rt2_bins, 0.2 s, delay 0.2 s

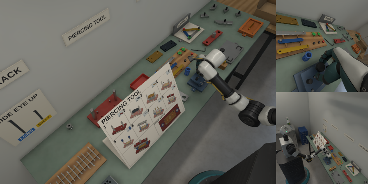R 557 -401 76, 1 1 -100, 50 -87 0, 37, tips 15 21 124, 23 73 125, 7 73 125, -10 40 66, -22 39 59. Base. Camera 397 401 917, 35 -46 -82, -82 -58 -2

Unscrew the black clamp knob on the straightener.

0 128 128 128 128 127 67 183 128 132 128 128 124 128 128 124 128 128 128 128 128 128 128 128 128 128
